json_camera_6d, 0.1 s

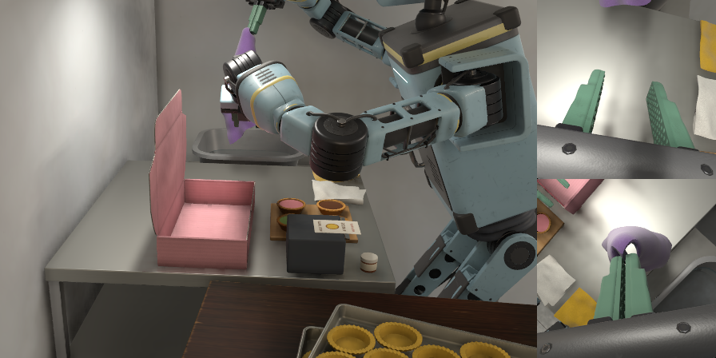R -42 -398 1608, -33 94 -7, -80 -24 55, 2. L -51 -137 1459, 0 42 91, 100 5 -2, 41. Base. Camera 580, 3 -94 -35
{"right": {"position": [-0.042, -0.398, 1.608], "rotation": [-0.500, -0.237, -0.833, -0.802, -0.236, 0.549], "gripper": 0.002}, "left": {"position": [-0.051, -0.137, 1.459], "rotation": [0.050, -0.906, 0.420, 0.999, 0.046, -0.020], "gripper": 0.041}, "base": [0.000, 0.000, 0.000]}

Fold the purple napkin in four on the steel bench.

{"right": {"position": [-0.045, -0.403, 1.604], "rotation": [-0.598, -0.269, -0.755, -0.705, -0.272, 0.655], "gripper": 0.000}, "left": {"position": [-0.051, -0.138, 1.459], "rotation": [0.050, -0.906, 0.420, 0.999, 0.046, -0.019], "gripper": 0.041}, "base": [0.000, 0.000, 0.000]}
